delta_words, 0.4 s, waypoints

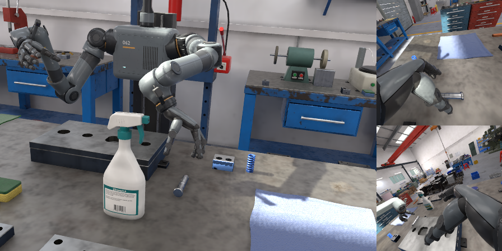R -485 202 1220, 88 40 -26, -23 -13 -96, 96, tips 17 -13 122, 29 106 124, 6 107 125, -18 107 121. L 15 398 924, -2 90 -44, -98 -10 -16, 82, tips 17 4 124, 28 -95 127, 6 -94 125, -16 -83 123. Camera 507, 2 32 95, 100 -7 0

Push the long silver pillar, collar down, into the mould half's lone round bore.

R right 0 L down 1 open 11t500504499i500496498m500493499r498482498
